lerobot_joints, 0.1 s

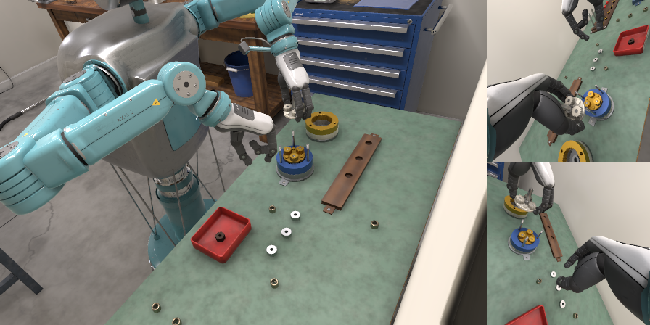R joints 114 68 -86 121 85 -68 30, 491 -241 170, 0 0 -100, 89 45 0, 13, tips 15 27 124, 16 67 126, 7 43 74. L joints 113 22 -91 104 77 -63 45, 504 -28 149, 0 1 -100, -73 68 1, 48, tips 16 -14 125, 24 -77 125, 7 -77 125. Torso joints 236. Base. Camera 722 -700 606, -38 66 -65, 91 39 -14
{"right_j1.pos": 114.0, "right_j2.pos": 67.7, "right_j3.pos": -86.4, "right_j4.pos": 121.3, "right_j5.pos": 84.5, "right_j6.pos": -68.0, "right_j7.pos": 30.4, "right_grip.pos": 13, "right_thumb_x.pos": 15.5, "right_thumb_y.pos": 27.3, "right_thumb_z.pos": 124.4, "right_index_x.pos": 15.7, "right_index_y.pos": 66.6, "right_index_z.pos": 126.0, "right_middle_x.pos": 6.6, "right_middle_y.pos": 43.2, "right_middle_z.pos": 74.0, "left_j1.pos": 113.4, "left_j2.pos": 21.5, "left_j3.pos": -91.1, "left_j4.pos": 103.7, "left_j5.pos": 77.0, "left_j6.pos": -63.2, "left_j7.pos": 45.0, "left_grip.pos": 50, "left_thumb_x.pos": 15.6, "left_thumb_y.pos": -13.8, "left_thumb_z.pos": 124.5, "left_index_x.pos": 23.7, "left_index_y.pos": -76.9, "left_index_z.pos": 125.4, "left_middle_x.pos": 6.7, "left_middle_y.pos": -77.5, "left_middle_z.pos": 125.0, "t1.pos": 235.8, "forward.pos": 0.0, "left.pos": 0.0, "turn_left.pos": 0.0}

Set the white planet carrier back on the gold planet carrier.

{"right_j1.pos": 113.7, "right_j2.pos": 75.7, "right_j3.pos": -85.3, "right_j4.pos": 122.5, "right_j5.pos": 84.0, "right_j6.pos": -70.3, "right_j7.pos": 29.8, "right_grip.pos": 13, "right_thumb_x.pos": 15.4, "right_thumb_y.pos": 27.4, "right_thumb_z.pos": 124.4, "right_index_x.pos": 15.7, "right_index_y.pos": 65.6, "right_index_z.pos": 125.9, "right_middle_x.pos": 6.6, "right_middle_y.pos": 43.2, "right_middle_z.pos": 74.2, "left_j1.pos": 111.6, "left_j2.pos": 15.9, "left_j3.pos": -90.3, "left_j4.pos": 97.2, "left_j5.pos": 78.2, "left_j6.pos": -61.1, "left_j7.pos": 38.3, "left_grip.pos": 35, "left_thumb_x.pos": 16.8, "left_thumb_y.pos": -32.8, "left_thumb_z.pos": 121.5, "left_index_x.pos": 22.8, "left_index_y.pos": -68.4, "left_index_z.pos": 124.3, "left_middle_x.pos": 6.4, "left_middle_y.pos": -68.0, "left_middle_z.pos": 123.3, "t1.pos": 235.8, "forward.pos": -0.1, "left.pos": -0.2, "turn_left.pos": 0.0}
